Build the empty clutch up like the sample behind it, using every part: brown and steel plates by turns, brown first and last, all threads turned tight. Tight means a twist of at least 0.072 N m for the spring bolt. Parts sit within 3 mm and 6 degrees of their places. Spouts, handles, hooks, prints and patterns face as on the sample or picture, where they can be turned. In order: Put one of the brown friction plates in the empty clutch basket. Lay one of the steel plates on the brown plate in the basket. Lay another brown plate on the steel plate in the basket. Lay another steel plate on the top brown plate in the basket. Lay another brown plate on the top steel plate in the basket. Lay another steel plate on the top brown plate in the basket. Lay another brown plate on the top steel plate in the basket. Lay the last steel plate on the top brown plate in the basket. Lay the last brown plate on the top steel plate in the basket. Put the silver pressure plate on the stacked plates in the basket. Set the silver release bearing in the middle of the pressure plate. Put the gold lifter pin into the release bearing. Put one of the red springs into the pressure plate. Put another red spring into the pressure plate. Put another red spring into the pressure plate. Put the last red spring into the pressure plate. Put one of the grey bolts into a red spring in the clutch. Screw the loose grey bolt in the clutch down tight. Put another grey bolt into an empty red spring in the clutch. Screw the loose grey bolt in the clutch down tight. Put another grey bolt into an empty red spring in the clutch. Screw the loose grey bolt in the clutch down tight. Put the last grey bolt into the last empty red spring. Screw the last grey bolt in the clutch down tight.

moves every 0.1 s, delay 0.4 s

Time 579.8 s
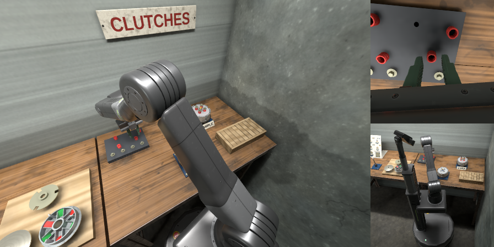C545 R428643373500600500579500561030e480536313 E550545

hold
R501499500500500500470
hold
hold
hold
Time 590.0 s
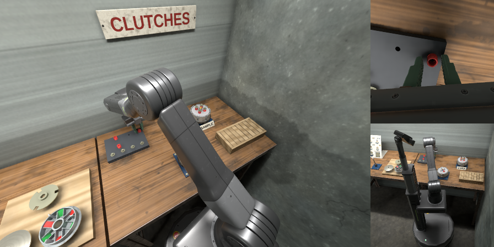C545 R429648386501600500573500568030e478544321 E550545

hold
R502494499
R503488498
R509482495
R518478490
R530478483
R540482477
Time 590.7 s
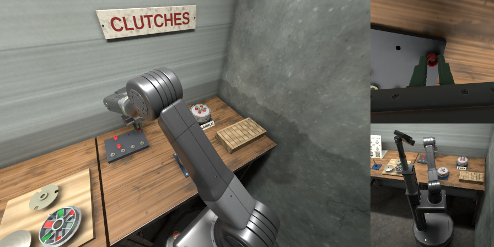C545 R429646386500600500573500568017e478543321 E550545

R547486472
R550488470
R552488470
R552488469
R552489469
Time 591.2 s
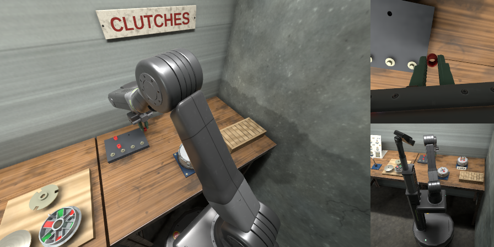C545 R443636378500600500573500568017e488531314 E550545

R552489469
R551489469
R551489470
R547490472
R540493476
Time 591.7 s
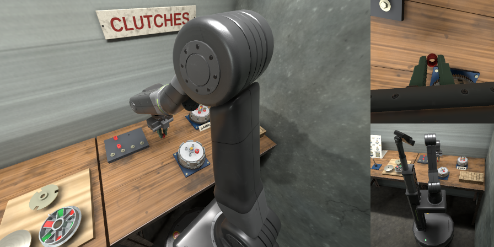C545 R471630361500600500573500568017e507516299 E550545

R527497484
R514501493
R505501498
R501500499
hold
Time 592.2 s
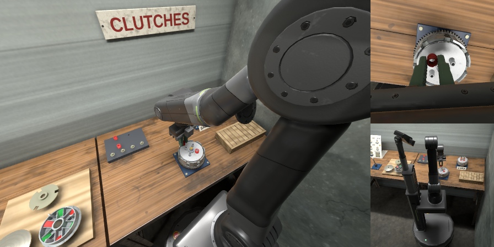C545 R495625346500600500574500568017e525508283 E550545

hold
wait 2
R501501500
R501503500
R501507500501500501500
R501510499
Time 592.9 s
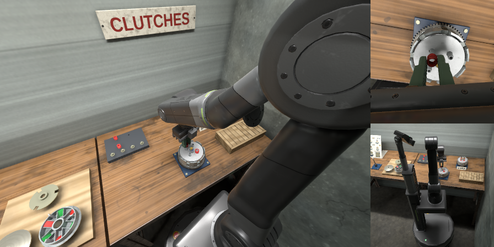C545 R497626345500600500573500568017e527508281 E550545

R501511499
R501511500
R501509500
R500505500500500500510
R500502499500500500509
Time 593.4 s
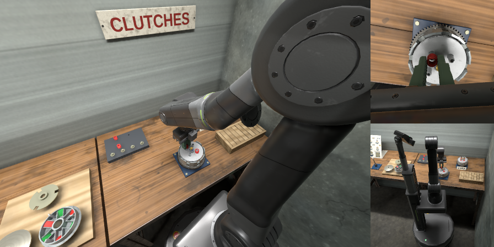C545 R497629345500600500573500568017e526508282 E550545

R501500499
hold
hold
hold
hold
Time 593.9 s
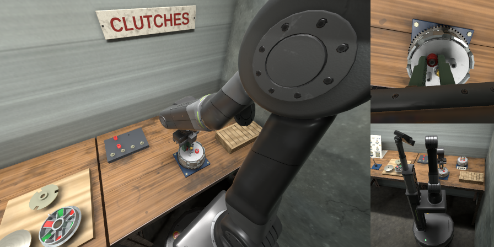C545 R496633345500600500573500568027e524509285 E550545

hold
R501494500
R500487500
R495480500500502500500
R487478501500503500504
R474484504500505500500
R462494506500508500500
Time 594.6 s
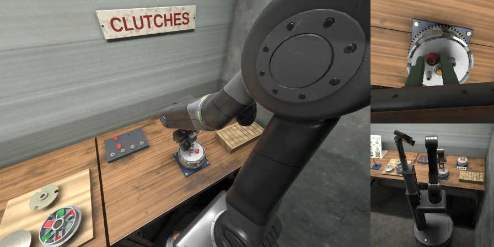C545 R497631345500600500573500568026e525508284 E550545

R452504508500509500500
R446510509500509500500
R443512510500509501500
R442512510500508501500
R442512509500508501500
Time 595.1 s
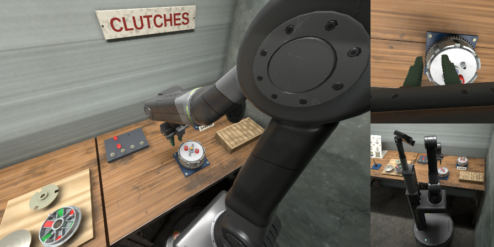C545 R483624347500600500580500560030e523509283 E550545

R442512509500509501500
R443512510500509501500
R443512510500509501500
R443512509500509501500
R444512509500508501500
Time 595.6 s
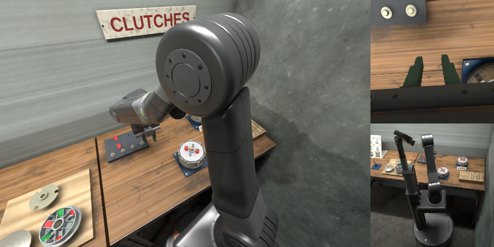C545 R451631353501600500589499546030e502516295 E550545

R448512509500508501500
R456512508500508501500
R472509505501507501500
R487506503501505501500
R497502501
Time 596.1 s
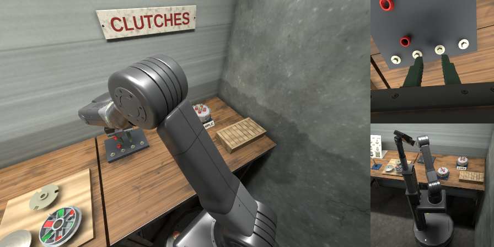C545 R420637358501600500595500531030e481531303 E550545

hold
hold
R501501499
R501504499
R501508498499500500500
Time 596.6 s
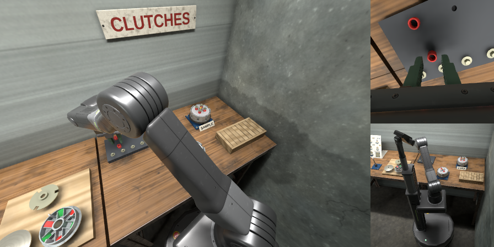C545 R409641360500600500598500522030e471540306 E550545

R502510498
R502509499
R501507499
R501505499
R501503500
hold
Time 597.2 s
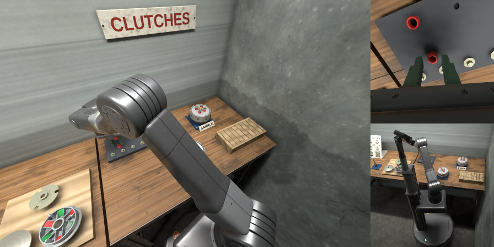C545 R409645360500600500598500522030e470541306 E550545

hold
R502499500500500500470
hold
hold
hold
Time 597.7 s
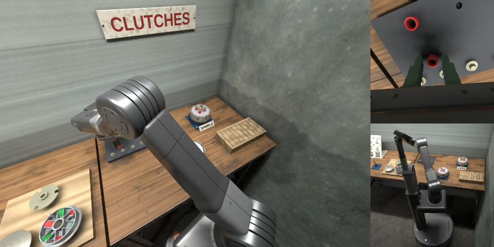C545 R409648360500600500598500522030e469542307 E550545

hold
hold
R501493500
R502485499
R509477499500502500500
R518472498500504500500
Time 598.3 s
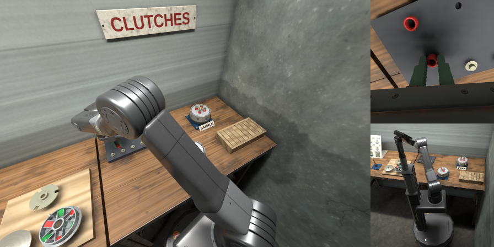C545 R409648360500600500598500522017e469542307 E550545

R533475497500506500500
R546481496500507500500
R556487495500508500500
R561490493500509500500
R563492493500509500500
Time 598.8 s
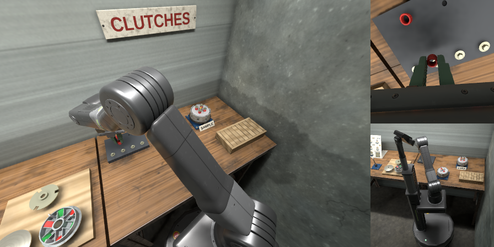C545 R414637359500600500598500518017e474537305 E550545

R563493494500509499500
R563493494500509499500
R564492494500508500500
R564492493500508500500
R563492493500509499500
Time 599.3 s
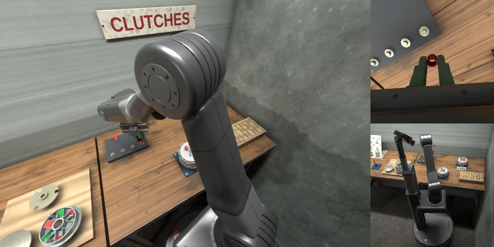C545 R445631355499600500600501502017e494521299 E550545

R563493494499509499500
R563493494499509499500
R559494494500509499500
R551495495500508499500
R534499497500506499500
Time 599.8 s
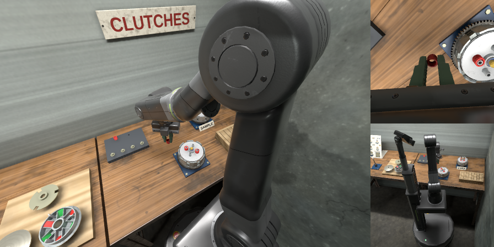C545 R479628352499600500599501486017e515511291 E550545

R517502499500505499500
R506501500
R502500500
hold
hold
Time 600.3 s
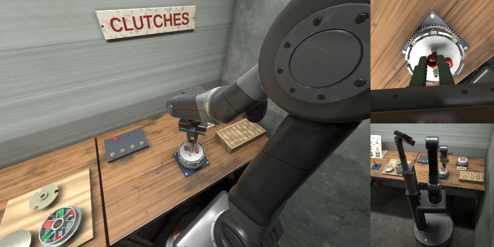C545 R504626349500600499596500472017e528508282 E550545

hold
R501501500
R501503500501500501500
R501506500
R500509500
R500511500
R501510500
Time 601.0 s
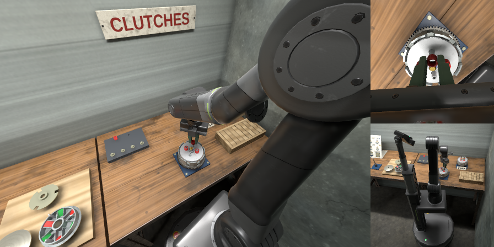C545 R505627349500600500595500470017e528508283 E550545

R501507499
R501505499500500500510
R501502500500500500509
R501500500
hold
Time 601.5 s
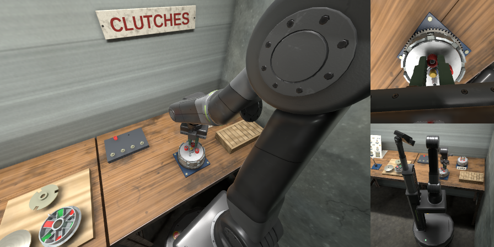C545 R505632349500600500595501470017e527508286 E550545

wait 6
R500500499
hold
hold
hold
R501493499
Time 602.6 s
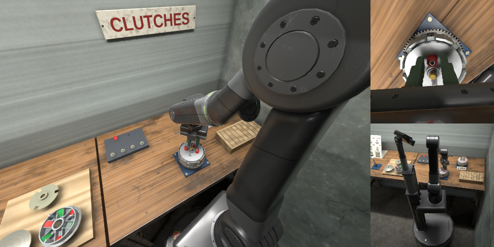C545 R505633349500600500595500470026e526509287 E550545

R500486499500500500504
R494480501501499500500
R485477503500497500500
R471484506500496500500
R459494509500495500500
R449503512500494500500
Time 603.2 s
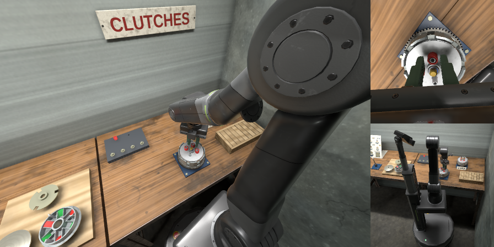C545 R504630349500600500595500470026e527508285 E550545

R443508513500493500500
R440511513500493500500
R440511513500493501500
R441511513500494501500
R441510514500494501500
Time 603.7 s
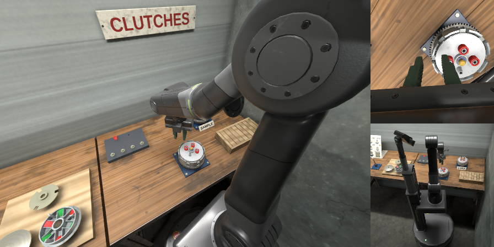C545 R486624353500600500598500478030e521510288 E550545

R441510514500494501500
R441511513500493501500
R441511513500493501500
R441510514501494501500
R441510514501494501500
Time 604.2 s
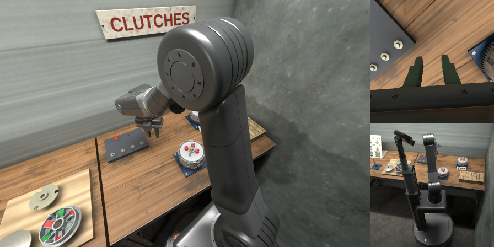C545 R453630361501600500600499490030e500519300 E550545

R442510514500493500500
R446511513500493500500
R453511511500494501500
R470508507500495501500
R486505504500497501500
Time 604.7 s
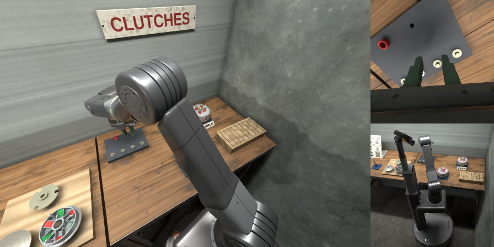C545 R421636369500600500600500502030e478535309 E550545

R497502501
hold
R501499500
hold
hold
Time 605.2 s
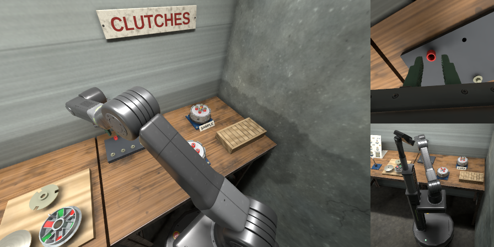C545 R400641374501600500599499513030e464552314 E550545

R502501499
R502504499
R502507498
R502509497
R501509498
